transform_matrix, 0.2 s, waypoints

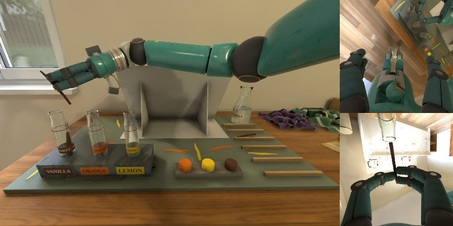R 584 -101 245, 17 94 -30, -98 19 4, 0, tips 0 -10 129, 12 7 130, -12 7 130. L 440 -22 428, 1 0 -100, 0 -100 0, 126, tips 0 75 145, 12 -74 147, -12 -74 147. Base. Head -46 21. Camera 173 -67 293, 65 -67 -36, -72 -70 0
right matrix: -0.095 -0.981 0.167 0.584 -0.291 0.188 0.938 -0.101 -0.952 0.041 -0.304 0.245; gripper: 0.000; thumb: 0.000 -0.010 0.129; index: 0.012 0.007 0.130; middle: -0.012 0.007 0.130
left matrix: 1.000 0.000 0.006 0.440 0.000 -1.000 0.002 -0.022 0.006 -0.002 -1.000 0.428; gripper: 0.126; thumb: 0.000 0.075 0.145; index: 0.012 -0.074 0.147; middle: -0.012 -0.074 0.147
base: 0.000 0.000 0.000
head: -0.799 0.368

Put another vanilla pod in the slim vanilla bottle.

right matrix: -0.053 -0.983 0.178 0.591 -0.214 0.186 0.959 -0.083 -0.975 0.012 -0.220 0.244; thumb: 0.000 -0.008 0.128; index: 0.012 0.004 0.128; middle: -0.012 0.005 0.129
left matrix: 1.000 0.000 0.006 0.439 0.000 -1.000 0.001 -0.022 0.006 -0.001 -1.000 0.429
head: -0.797 0.366
